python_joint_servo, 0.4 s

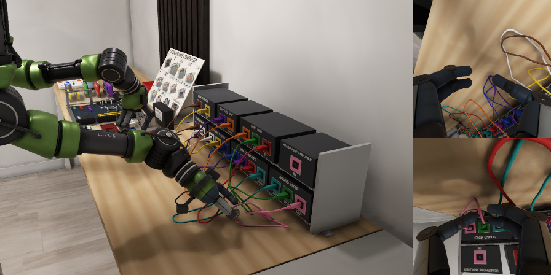R joints -4 -12 85 -63 -57 -31, 508 -296 816, 72 -10 -68, 14 99 0, 16, tips 0 -17 130, 12 16 131, -12 16 131. L joints -31 -16 114 -34 -77 -118, 383 110 896, 2 -3 -100, 87 49 0, 32, tips 0 25 130, 12 -24 131, -12 -24 131. Torso joints 736. Base. Camera 114 -978 1305, 39 85 -36, 91 -42 0
right.servo_j([-0.065, -0.208, 1.487, -1.097, -0.988, -0.544])
right.gripper.move(0.016)
right.move_thumb(0.000, -0.017, 0.130)
right.move_index(0.012, 0.016, 0.131)
right.move_middle(-0.012, 0.016, 0.131)
left.servo_j([-0.533, -0.285, 1.998, -0.598, -1.337, -2.054])
left.gripper.move(0.032)
left.move_thumb(0.000, 0.025, 0.130)
left.move_index(0.012, -0.024, 0.131)
left.move_middle(-0.012, -0.024, 0.131)
torso.move(0.736)
base.move(0.000, 0.000, 0.000)

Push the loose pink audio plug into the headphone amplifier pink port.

right.gripper.move(0.001)
right.move_thumb(0.000, -0.009, 0.130)
right.move_index(0.012, 0.008, 0.131)
right.move_middle(-0.012, 0.008, 0.131)
